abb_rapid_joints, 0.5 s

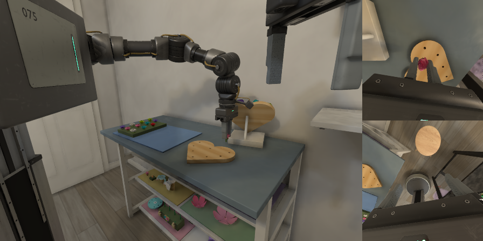R joints 126 22 -125 88 -71 34 152, 574 -235 337, 0 0 -100, 0 -100 0, 110. L joints 93 17 -116 68 -67 12 98, 620 213 93, -1 0 -100, -70 -71 1, 23. Torso joints 770. Camera 411 -453 345, 3 97 -26, 100 -4 -5
T_ROB_R: MoveAbsJ [126.1,21.6,-124.8,88.1,-71.4,33.8,151.8], vmax, fine, tool0;
T_ROB_R: g_MoveTo 110.0;
T_ROB_L: MoveAbsJ [92.7,17.3,-116.1,68.2,-67.2,11.9,98.3], vmax, fine, tool0;
T_ROB_L: g_MoveTo 22.8;
Set_torso [770.4];

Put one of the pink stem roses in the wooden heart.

T_ROB_R: MoveAbsJ [126.0,21.7,-124.8,88.2,-71.3,33.7,151.8], vmax, fine, tool0;
T_ROB_L: MoveAbsJ [90.4,13.1,-116.8,61.2,-66.3,13.0,96.4], vmax, fine, tool0;
T_ROB_L: g_MoveTo 22.1;
